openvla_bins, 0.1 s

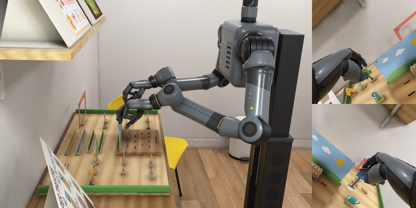R -128 -12 1750, -48 86 20, -86 -41 -30, 0, tips 21 56 115, 25 67 124, 6 64 128, -12 33 67. L -118 74 1454, -46 84 29, 89 44 11, 19, tips 17 -36 123, 26 -72 124, 6 -71 125, -12 -33 68. Base. Camera 704, 3 -95 -31

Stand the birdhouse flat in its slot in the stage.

135 138 116 128 128 128 0 128 128 128 128 128 128 128 128 128 128 128 128 115 133 119 128 128 128 50 128 128 128 128 128 128 128 128 128 128 128 128 128 128 128
